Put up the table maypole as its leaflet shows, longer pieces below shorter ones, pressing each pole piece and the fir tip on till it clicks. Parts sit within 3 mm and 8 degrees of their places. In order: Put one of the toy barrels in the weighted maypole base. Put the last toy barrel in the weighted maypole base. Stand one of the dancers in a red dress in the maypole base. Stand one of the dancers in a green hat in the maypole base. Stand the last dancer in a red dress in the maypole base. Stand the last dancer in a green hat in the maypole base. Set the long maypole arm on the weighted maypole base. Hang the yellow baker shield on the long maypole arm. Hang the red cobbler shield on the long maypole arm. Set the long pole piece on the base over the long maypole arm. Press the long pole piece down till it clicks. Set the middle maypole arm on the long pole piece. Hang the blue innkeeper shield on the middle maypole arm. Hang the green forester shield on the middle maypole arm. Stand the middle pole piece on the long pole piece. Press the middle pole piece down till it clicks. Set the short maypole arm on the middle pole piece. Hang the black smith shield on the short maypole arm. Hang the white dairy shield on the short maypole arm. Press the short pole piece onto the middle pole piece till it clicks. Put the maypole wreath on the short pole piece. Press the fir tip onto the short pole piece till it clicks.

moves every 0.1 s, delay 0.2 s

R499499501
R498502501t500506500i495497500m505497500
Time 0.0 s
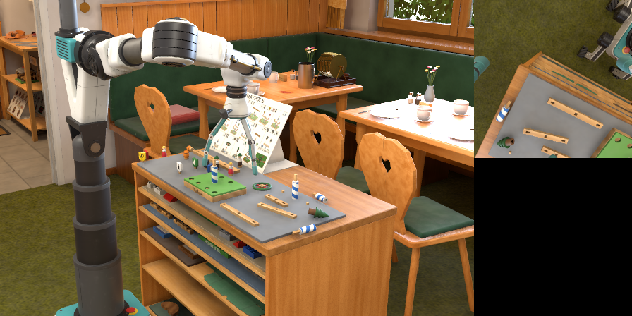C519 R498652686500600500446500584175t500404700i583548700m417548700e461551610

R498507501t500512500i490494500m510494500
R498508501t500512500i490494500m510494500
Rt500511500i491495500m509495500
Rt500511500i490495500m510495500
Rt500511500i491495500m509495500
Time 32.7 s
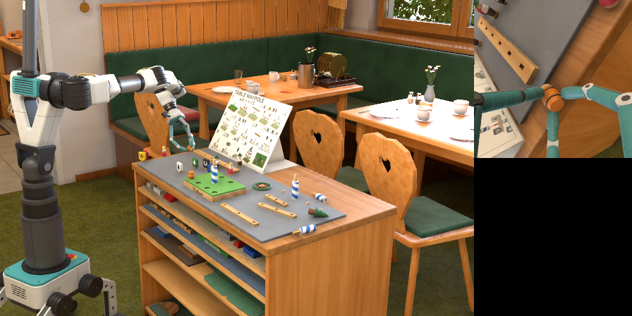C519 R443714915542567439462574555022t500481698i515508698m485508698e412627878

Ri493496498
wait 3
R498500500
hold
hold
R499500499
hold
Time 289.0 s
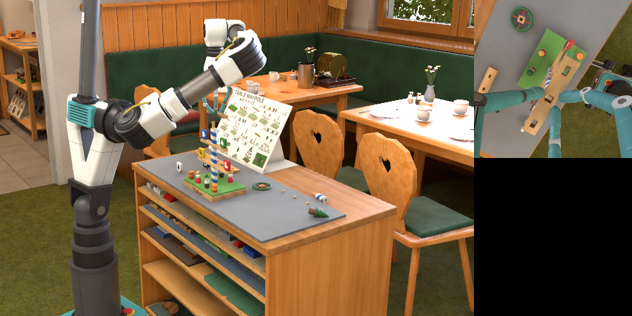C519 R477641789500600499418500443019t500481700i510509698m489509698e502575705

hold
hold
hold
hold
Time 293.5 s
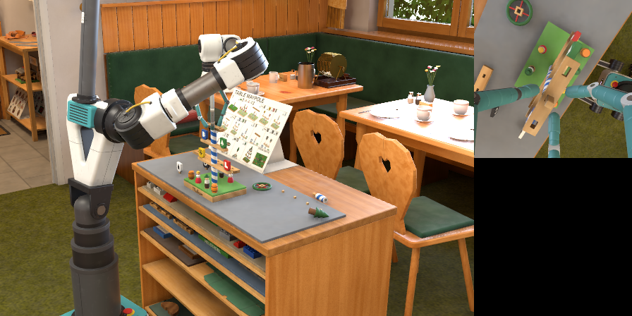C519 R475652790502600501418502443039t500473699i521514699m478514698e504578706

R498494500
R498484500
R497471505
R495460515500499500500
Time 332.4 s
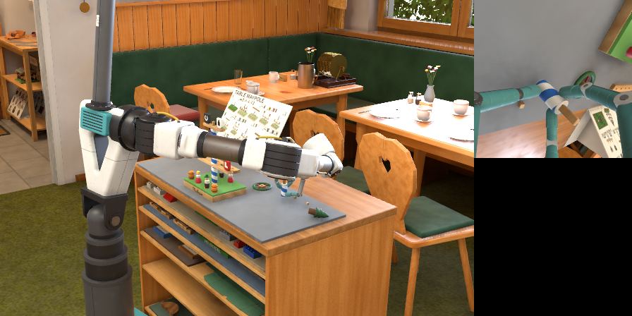C519 R540703763470571563469430564026t500475700i515506698m485507698e526632638

hold
R499501499
R499503499501500500500
R499505499
R499506500
R499505500
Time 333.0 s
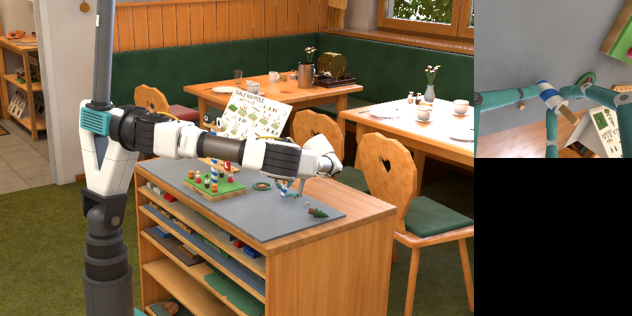C519 R540704763469571563469430564026t500475700i515506698m485507698e525632638

R498504500
R498503500
R498502500
R498501500
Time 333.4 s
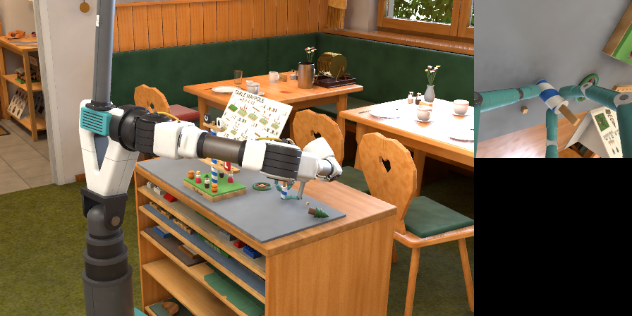C519 R541706763469571564469429564026t500475700i515506698m485507698e525633638

R499501500
hold
hold
hold
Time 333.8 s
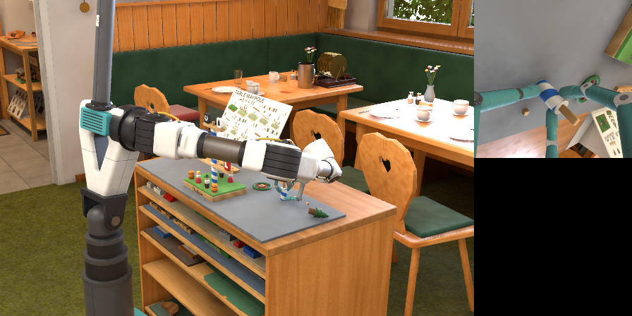C519 R540707763469571564469429564026t500475700i515507698m485507698e526633638

hold
Ri495499499m504499499
Ri499500500m501500500
Rt500499500i501500500m499500500
Rt500498500i501501500m499501500
Ri501501500m499501500
Rt500500499m499501500
Rt500501500
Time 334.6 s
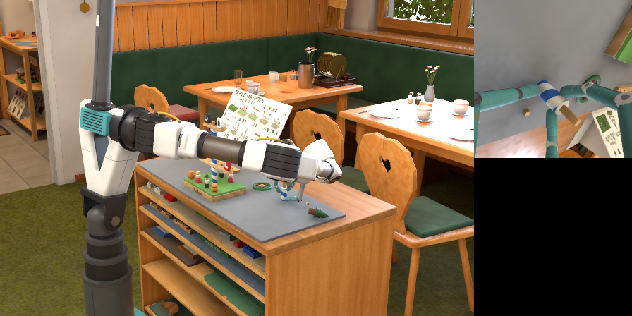C519 R541707763469571564469429564029t500474700i517508698m483508698e526633638

Ri503502500m497502500
Ri503503501m497503501
Ri503503501m497503501
Ri502502501m498502501
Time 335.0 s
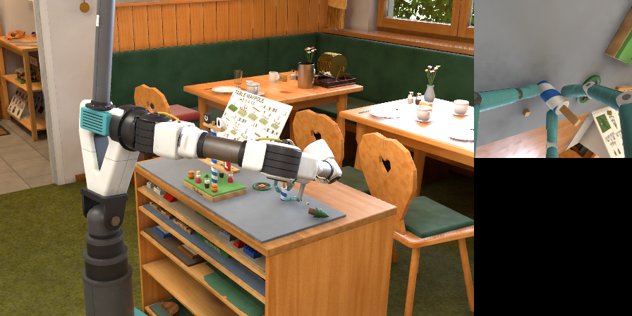C519 R541707763469571564469429564034t500474700i520510699m481510699e526633638

hold
Ri501501500
Rm499501500
hold
R499498500
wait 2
R498489500
R498480500500499499500
R498476501498493492500
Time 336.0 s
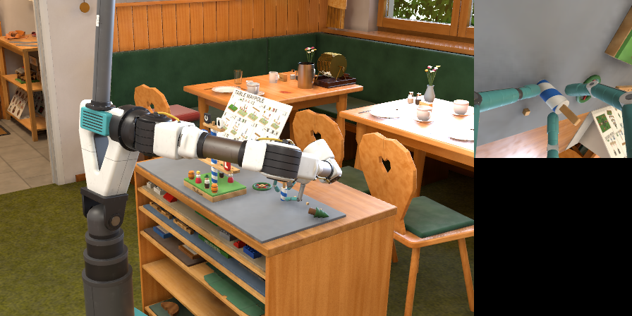C519 R541706763469571564469429564037t500475700i522512699m478512699e526633638

R498478502495485483500e505485511
R498481504492477476500
R497483505490472472500
R498483505489468471500
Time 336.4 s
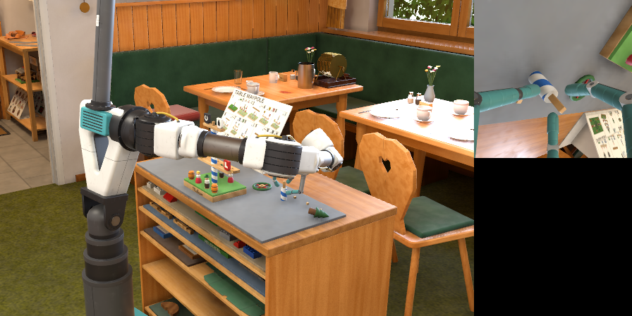C519 R540700763472577557451438561037t500475700i522512699m478512699e527629640

R498484506488466472500
R498484506486464474500
R497484506485463476500
R497484506484463478500e508476547
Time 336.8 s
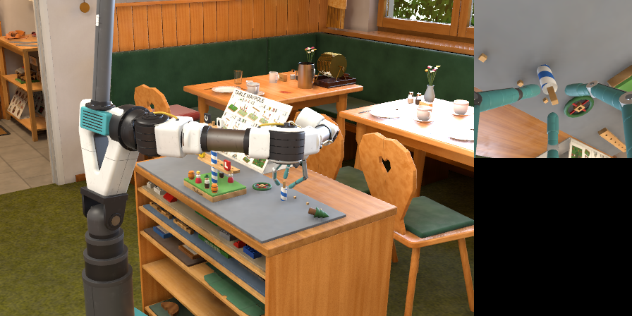C519 R541696764481591537416465542037t500475700i522512699m478512699e530623651

R497485506483463480500e505474546
R497486506483464483500
R497488506484466486500
R497494504487473490500
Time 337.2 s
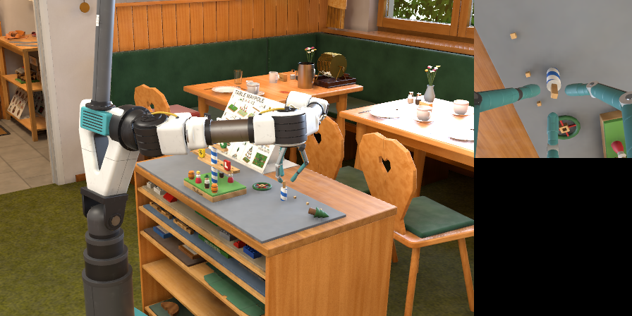C519 R541692764492599514401492506037t500475700i522512699m478512699e532615666

R498500503490481494500
R498502501494489496500
R499500501497495498500
R498499500
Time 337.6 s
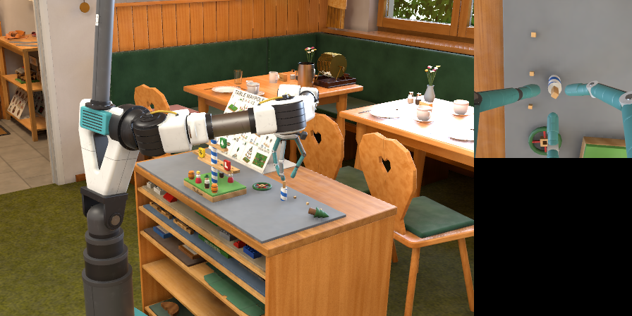C519 R541692765499600501402500481037t500475700i522512699m478512699e532611675

hold
hold
R499501500500505500500t500506499i496498500m504498500
R499504500501508500500
R499511500501508500500t500505500i496498500
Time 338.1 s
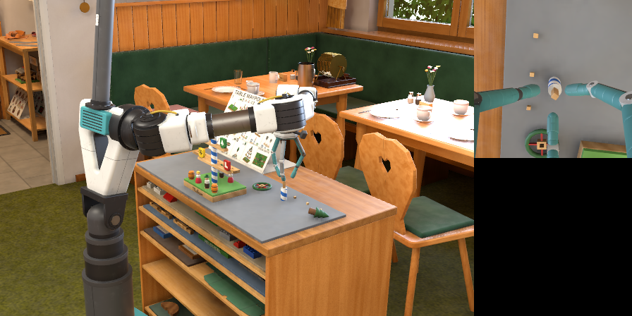C519 R541692765500600500402500479037t500475700i522512699m478512699e532611676

R499518500t500500501i499500500
R498521500t500506498i491495497m508495497
R498520500t500501500i499499500m501499500
R498513500t500506499i494497499m505497499
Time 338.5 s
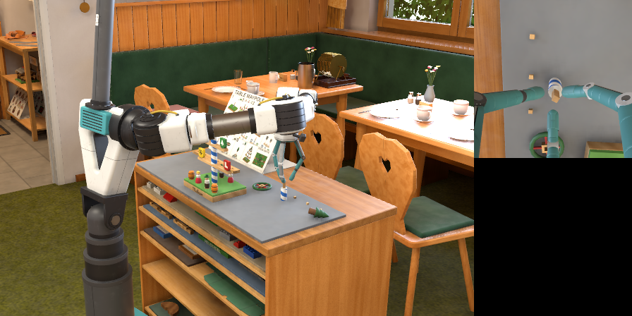C519 R541696765500600500401500487027t500480700i517510699m482510699e532613676

Rt500512497i487493496m513493496
R499502500t500498500i502502501m498501501
Rt500493502
Ri508506503m493506503
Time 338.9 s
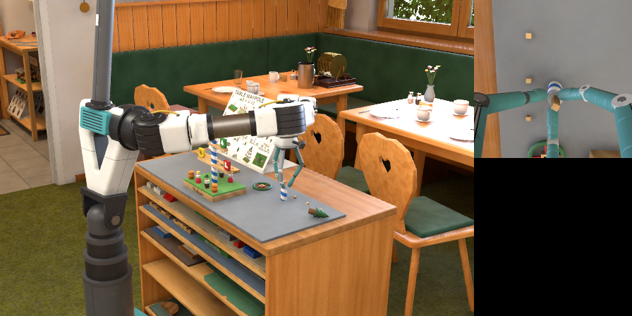C519 R541701765500600500401500487006t500491697i509504697m490504697e533615676

Ri504502501m497502501
Ri498499500m502499500
Ri487492496m513492496
Ri487492495m513492495
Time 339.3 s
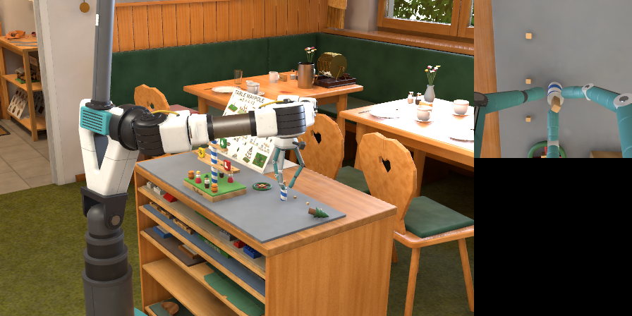C519 R541701765500600500401500487025t500482700i517510700m483510700e533615676

Ri487492495m513493495
Ri487494495m514494495
Ri486496495m514496495
Ri487498495m513498495
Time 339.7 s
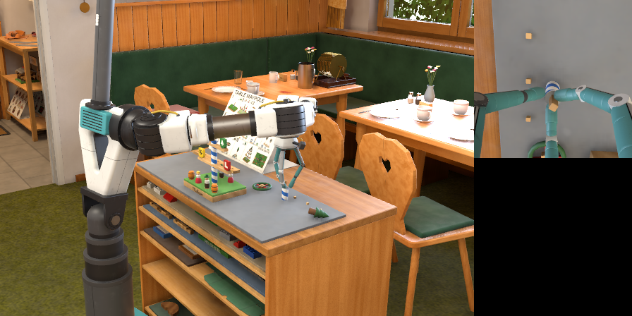C519 R541701765500600500401500487011t500482700i509502697m491502697e533615676

hold
hold
Ri487499496
hold
hold
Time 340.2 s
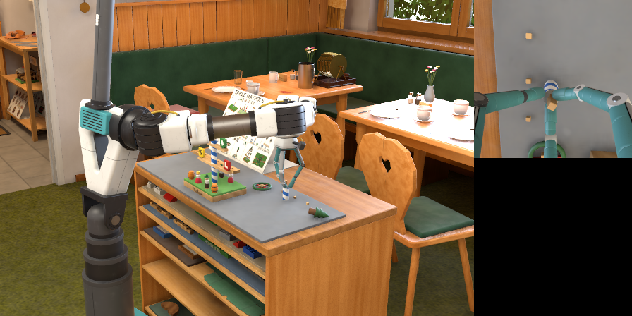C519 R541701765500600500401500487011t500482700i509501697m492501696e533615676

R499488503499499500500
R500477508499498500500
R498459516499495500500
R494447522499494500500e496479522
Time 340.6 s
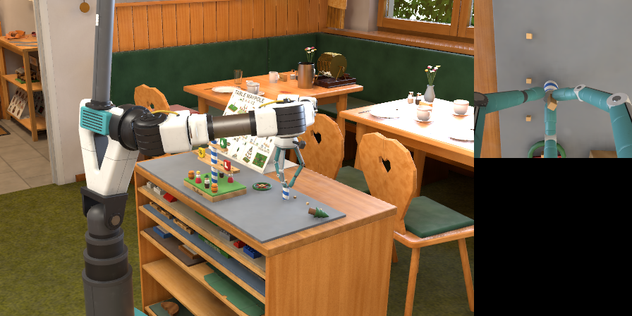C519 R541698765500600500401500486011t500482700i509501697m492501696e532614677

R487436528499492500500e493471527
R479431531499491499500e491469532
R471430532499491500500
R463431532499491500500
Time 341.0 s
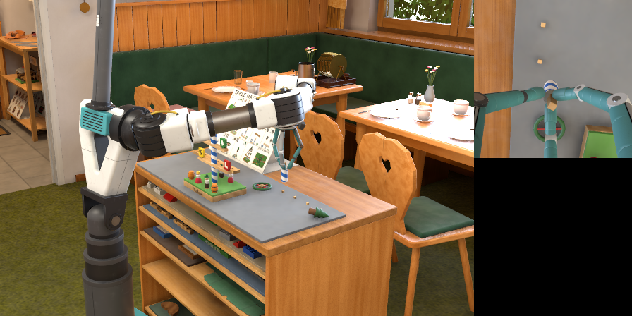C519 R538680774500600499402500478011t500482700i509501697m492501696e531606685

R457435531499491500500
R452438530499491500500
R446442528499491500500
R442445527499491500500
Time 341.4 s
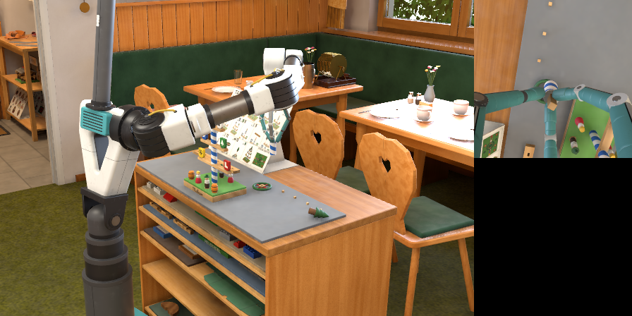C519 R526659784500600498405499468011t500482700i509501697m492501696e526596697

R438448525499490500500
R435452523499491500500e475473533
R431456519499491501500e474474531
R428461514499491501500
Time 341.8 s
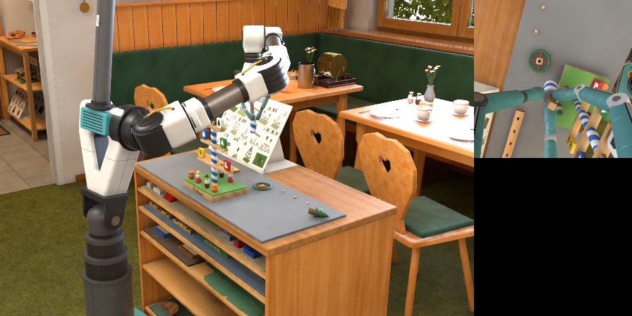C519 R507641792501600497409499458011t500482700i509501697m492501696e518587708

R429471505499491501500
R433481496499492501500
R449495488499493500500
R466504484
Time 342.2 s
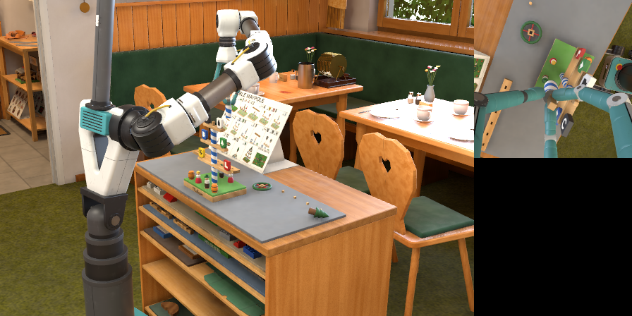C519 R484631795500600496414498450011t500482700i509501697m492501696e511579716

R482507488499497501500
R492505493
hold
hold
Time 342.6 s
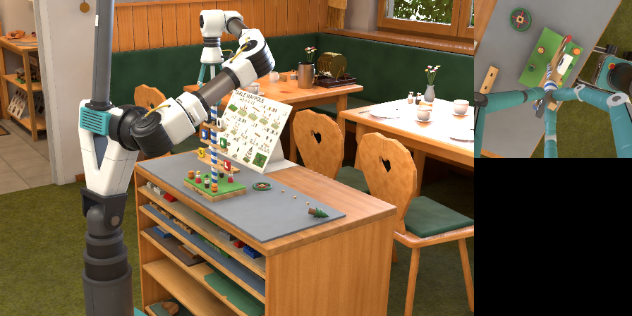C519 R476633791500600495416497446011t500482700i509501697m492501696e511579715

hold
hold
R499500500500499500500
R499502499501495500500
R499504499501493500500
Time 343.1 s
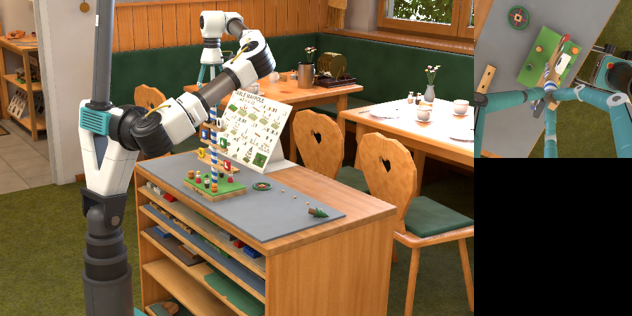C519 R476633791500600494416497446011t500482700i509501697m492501696e511579715

R499504499
R499504499
R498504500
R498505500
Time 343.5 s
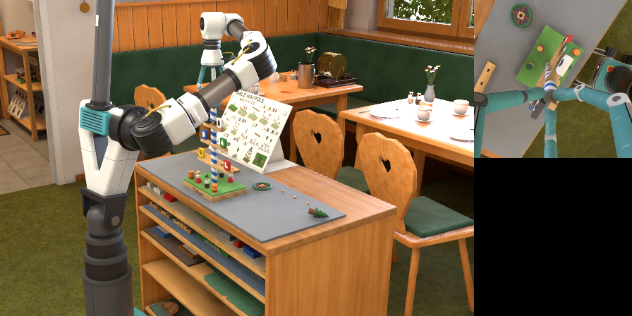C519 R476634791500600495420497441011t500482700i509501697m492501696e512581715

R498505500
R498505500
R499505500
R499505500
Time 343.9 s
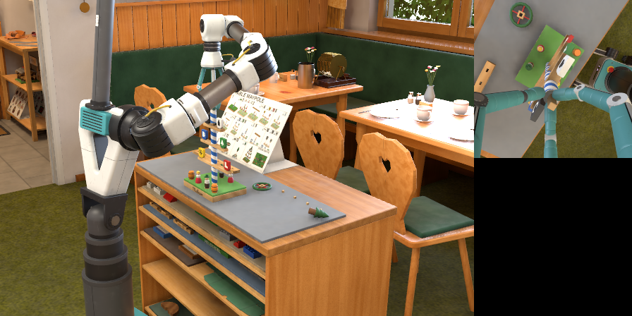C519 R476636791500600495420497440011t500482700i509501697m492501696e512581715

R498505500
R498504500
hold
hold
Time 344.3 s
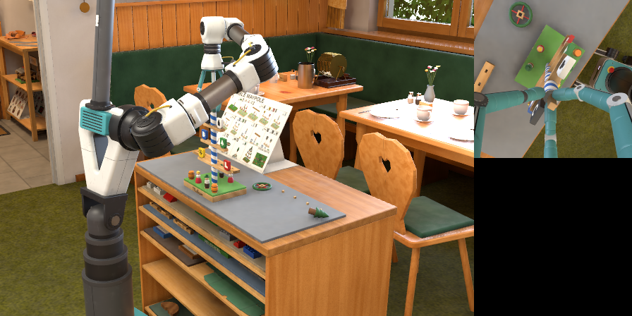C519 R476638791500600495420497441011t500482700i509501697m492501696e513582715

R498503500
R498506501
R499508501
R499510501499500500500i491499498
R499511501m510499497
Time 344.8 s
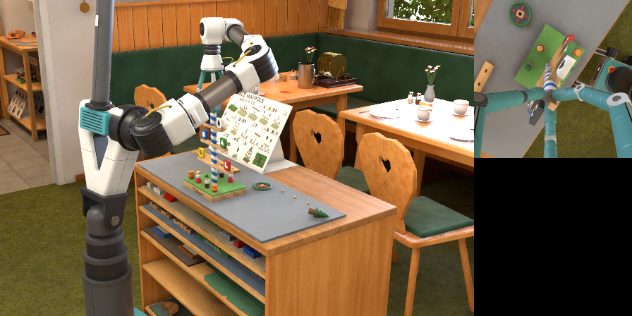C519 R476639791500600496420497441011t500482700i509501696m492500696e513582715

R499511501i490500498m509500498
hold
Rm509500498
Ri494500500
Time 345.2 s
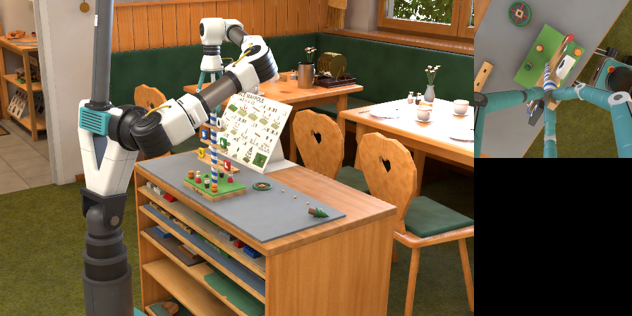C519 R475639791500600495420497441011t500481700i510500695m493500695e513583715

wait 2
R500505501
R500501500
R500498500
R499497500
R499497500i493499499
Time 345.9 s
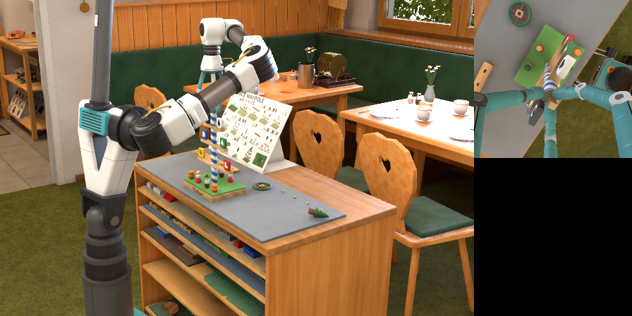C519 R476639791500600495420497441011t500481700i510500695m493500695e513583716

hold
Rm507498498
Ri493498498
Ri494499499m507499498
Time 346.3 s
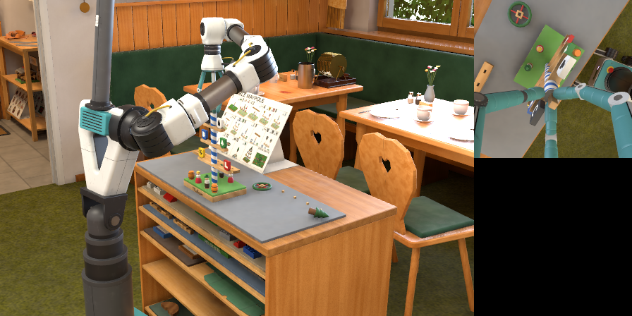C519 R476639791500600495420496441012t500481700i511501697m493501696e513583715

hold
R498498500
R498497500
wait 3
Ri495499499m505499498
